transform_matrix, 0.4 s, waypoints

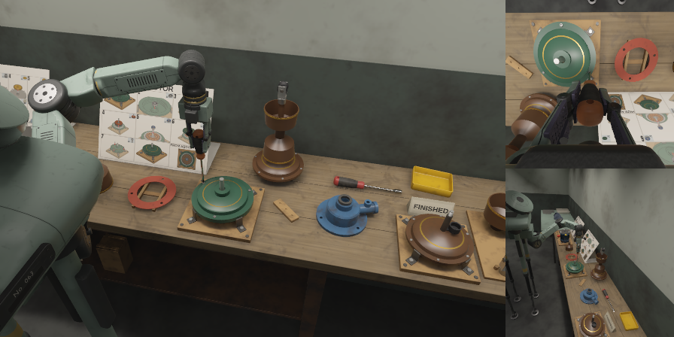R 665 -170 226, 0 0 -100, 0 100 0, 31. Base. Camera -224 -529 934, 74 16 -65, 22 -98 1
matrix: -1.000 0.000 0.002 0.665 0.000 1.000 0.001 -0.170 -0.002 0.001 -1.000 0.226; gripper: 0.031
base: 0.000 0.000 0.000

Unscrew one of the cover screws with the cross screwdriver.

matrix: -0.589 -0.808 0.004 0.663 -0.808 0.589 0.004 -0.169 -0.005 -0.001 -1.000 0.223; gripper: 0.021
